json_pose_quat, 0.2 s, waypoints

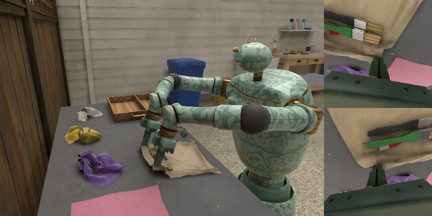R 652 -108 58, 32 1 -95, 0 100 1, 2. L 649 71 57, 32 0 -95, 1 100 0, 2. Base. Camera 886 816 563, -31 -89 -33, -94 33 0
{"right": {"position": [0.652, -0.108, 0.058], "rotation": [0.164, 0.002, 0.986, 0.004], "gripper": 0.002}, "left": {"position": [0.649, 0.071, 0.057], "rotation": [0.163, 0.007, 0.987, 0.000], "gripper": 0.002}, "base": [0.000, 0.000, 0.000]}

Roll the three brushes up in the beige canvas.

{"right": {"position": [0.640, -0.107, 0.062], "rotation": [0.202, 0.001, 0.979, 0.001], "gripper": 0.003}, "left": {"position": [0.637, 0.073, 0.060], "rotation": [0.201, 0.007, 0.980, -0.003], "gripper": 0.003}}
